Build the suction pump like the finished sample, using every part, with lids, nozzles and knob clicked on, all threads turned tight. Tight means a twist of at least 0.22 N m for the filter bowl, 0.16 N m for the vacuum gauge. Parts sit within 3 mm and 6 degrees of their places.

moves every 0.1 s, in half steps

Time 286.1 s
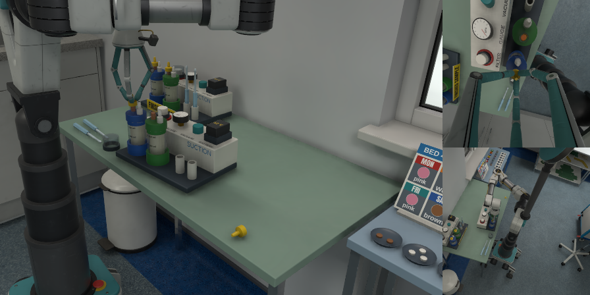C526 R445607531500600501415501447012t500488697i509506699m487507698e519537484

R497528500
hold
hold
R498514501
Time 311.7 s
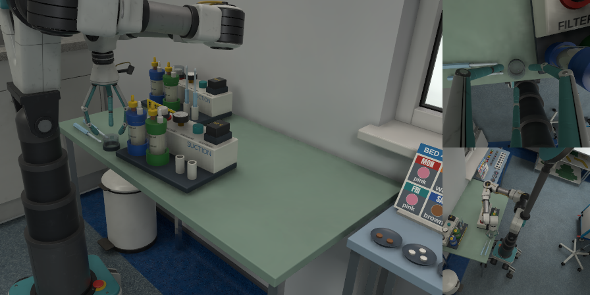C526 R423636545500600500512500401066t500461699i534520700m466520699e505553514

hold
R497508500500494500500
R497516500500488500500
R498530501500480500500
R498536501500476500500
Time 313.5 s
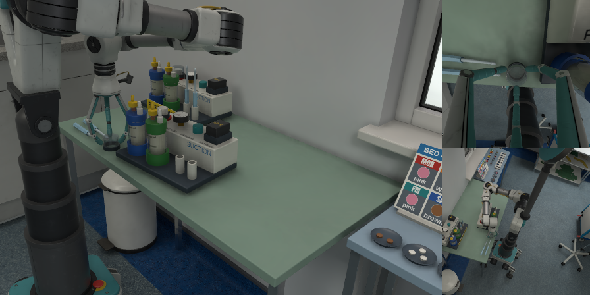C526 R423644545500600500529500404052t500468699i528516700m471517699e504556514

Rt500505500i496497500m504497500
Rt500505500i496497500m504497500
Rt500499500i500499500m499500500
Rt500506498i492495497m507496498
Rt500512497i484491495m516491496
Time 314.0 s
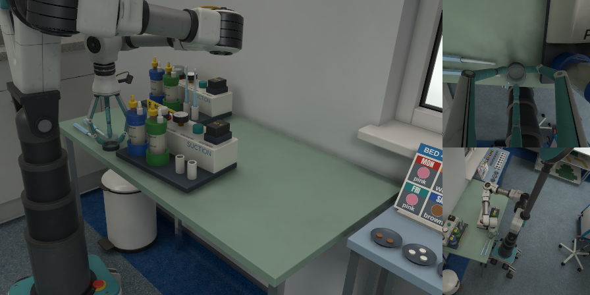C526 R423644545500600500529500404044t500472699i524514699m474515699e504556514

Rt500518495i478488493m522488493
Ri480488493
Rm520487494
Rt500515496
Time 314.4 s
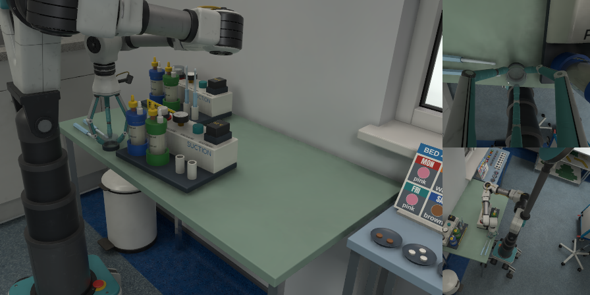C526 R423644545500600500529500404043t500473699i523514699m475515699e504556514

hold
hold
R497466502
R498432501
R498386501
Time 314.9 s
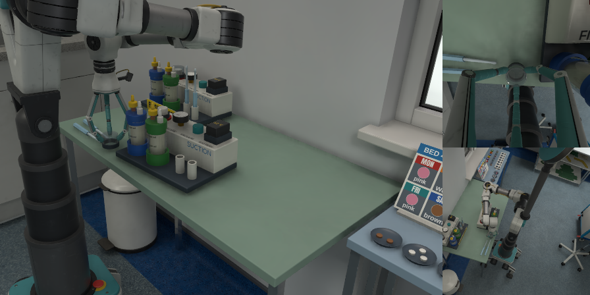C526 R423641545500600500529500404043t500473699i523514699m475515699e505554514

R503358500499496498500
R514342502499482498500
R535342505499462498500
R567360509499440498500
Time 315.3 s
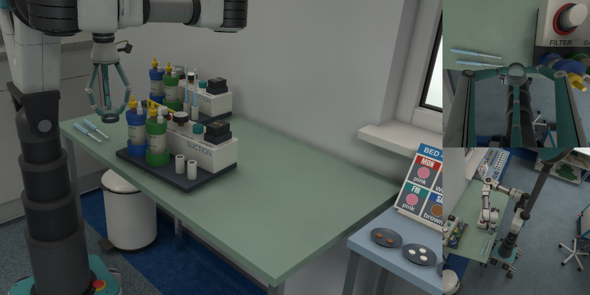C526 R424622546500600500533500406043t500473699i523514699m475515699e507541513

R598386515500424500500
R626420520500414500500
R641452521498410501500
R649488521500412500500
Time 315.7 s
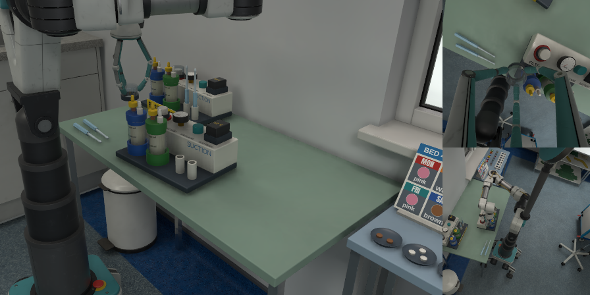C526 R442604548500600500571500429043t500473699i523514699m475515699e515532498

R643520520500418500500
R606550516499440498500e523526421
R565566509
R526558506500484497500i480488494m521487493
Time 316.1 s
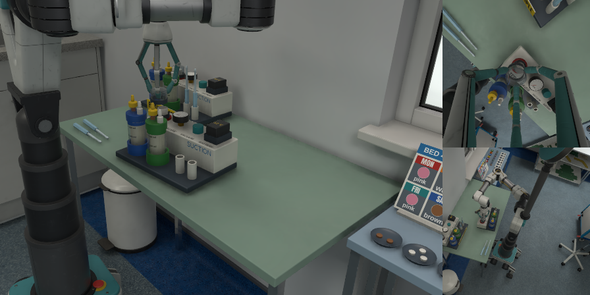C526 R461609551499600500591501459043t500473699i523514699m475515699e519535484

R508538504
hold
hold
R497502500
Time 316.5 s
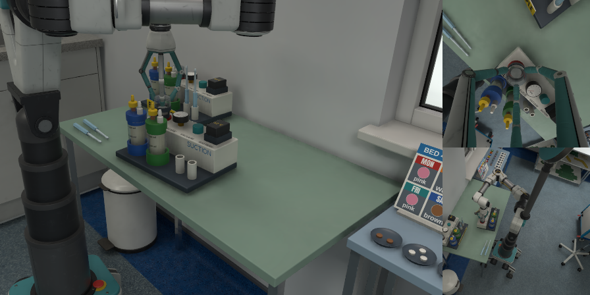C526 R463614551500600500592500461043t500473699i523514699m475515699e519538484

hold
hold
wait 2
R497502500
R497506500
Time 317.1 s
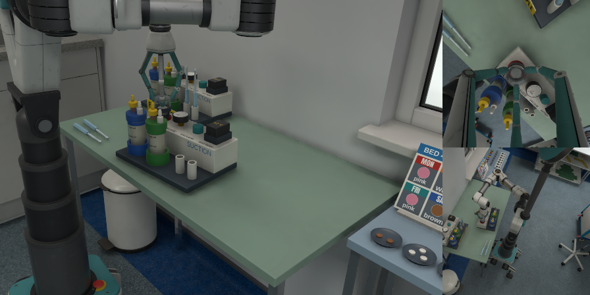C526 R463614551500600500592500461043t500473699i523514699m475515699e519538483

R497510500
R497512500
R497512500
R497514500
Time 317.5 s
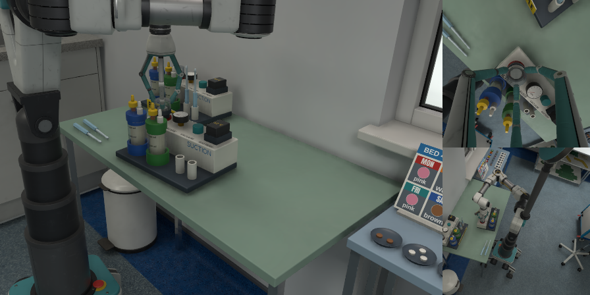C526 R463616551500600500592500461043t500473699i523514699m475515699e519539483

R498514501
R498512501
R497508502
hold
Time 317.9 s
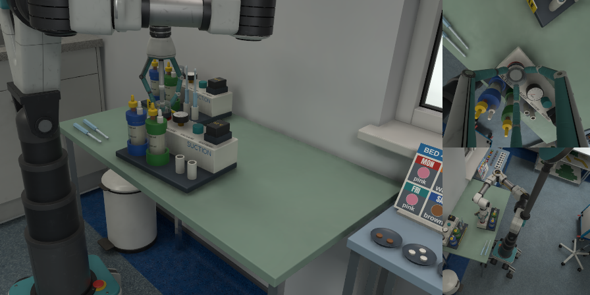C526 R463618551500600500592500461043t500473699i523514699m475515699e519540483

hold
R497504500500528500500
R497504500500560500500
R497506500500600500500
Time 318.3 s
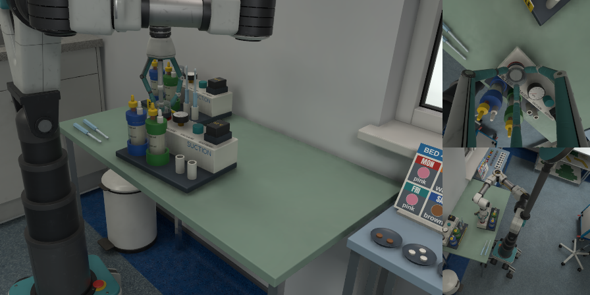C526 R463618551500600500587500451043t500473699i523514699m475515699e519540483

R497504500500628500500
R497504500500648500500e501510492
R497504500500656500500m519485493
R497504500500660500500
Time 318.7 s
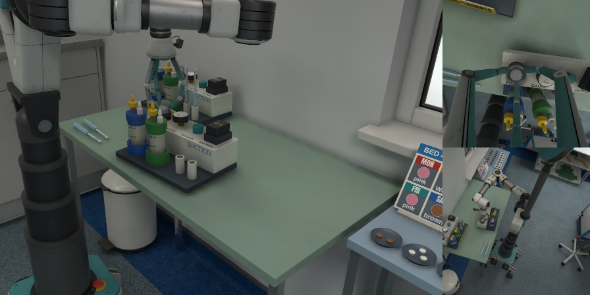C526 R463618551500600500535500406042t500473699i524513699m475515699e519542483

R497504500500660500500
R494504499500662500500
R494504499500662500500
R496504501500662500500e498516497
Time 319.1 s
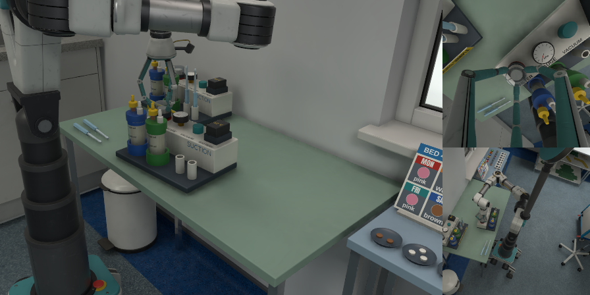C526 R463618551500600500453500412043t500473699i524513699m475515698e519544482

R496504501500662500500i479490494m519486494
R496504501500662500500
R496504501500662500500
R496504501500662500500
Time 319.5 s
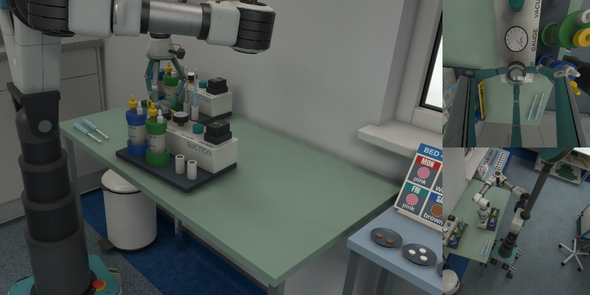C526 R463619550500600500403500477043t500473699i524513699m475515698e519547482

R494504502500658500500e498518497
R495504503500642500500
R497504502500620500500
R497504502500580500500
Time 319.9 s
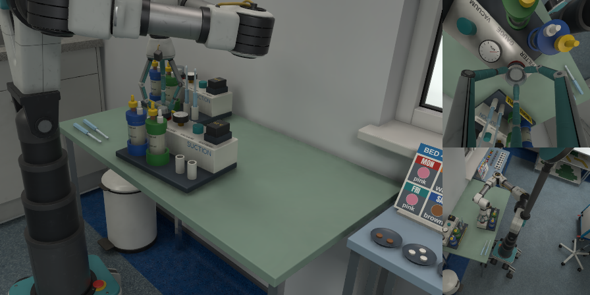C526 R462619550500600500414500551043t500472699i523513699m475514698e518549482

R497504502500546500500
hold
hold
hold
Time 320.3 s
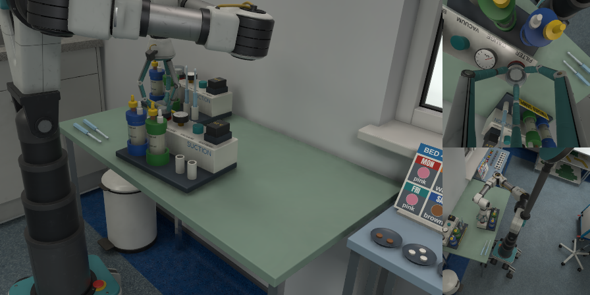C526 R462619550500600500426500567043t500472699i523513699m475514698e518550482

hold
R498498501
hold
hold
hold
R497498500
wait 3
Rt500515497i480490494m518486494
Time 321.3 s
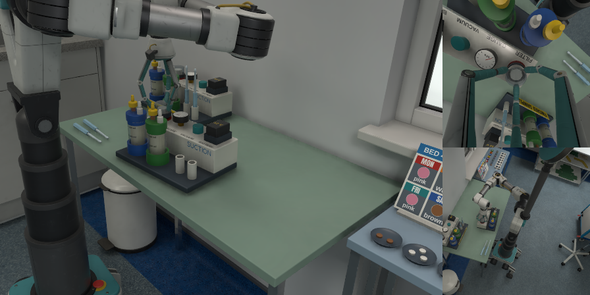C526 R462618550500600500426500567043t500473699i523514699m475515699e518550482

Rt500507499i491495498m509493498
Rt500499500i501500500m500501500
Rm499501500
Rt500499500i501501500m499501500
Rt500498500i501501500m499501500
Rt500497500i503501500m498501500
Rt500497500i503501500m497501500
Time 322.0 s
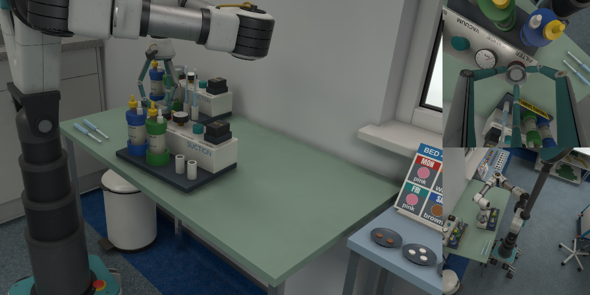C526 R463618550500600500426500567049t500469699i526515699m472516699e518550482

Rt500498500i504502500m498501500
Rt500498500
hold
hold
Rt500499500
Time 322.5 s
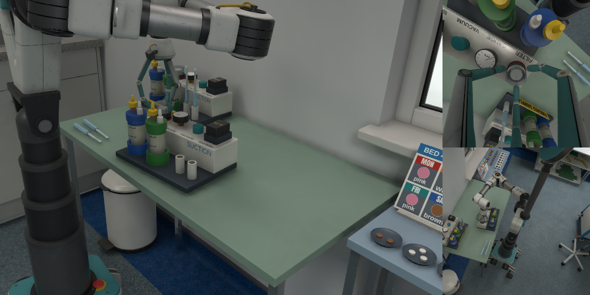C526 R463618550500600500426500567055t500466699i530517699m470517699e518550482

R497500502500482500500
R497504502500456500500
R497504502500420500500
R497502502500388500500
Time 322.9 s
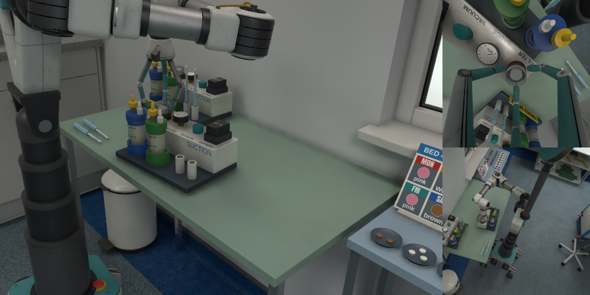C526 R462619551500600500412500547056t500465699i530517699m470517699e518550482

R497498502500366500500
R497496502500354500500
R497496500500348500500e502478499
R497496500500346500500
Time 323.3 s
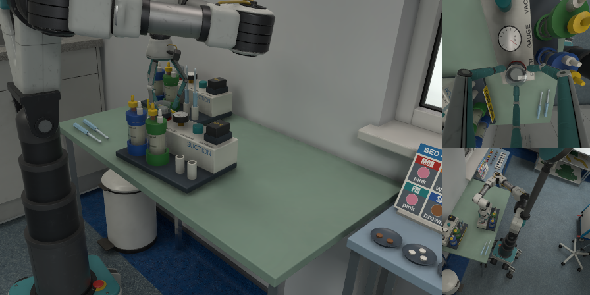C526 R462619551500600500404500473056t500465699i530517699m470517699e518548483

R497496500500344500500
R497496500500346500500
R498496501500346500500
R498496501500346500500
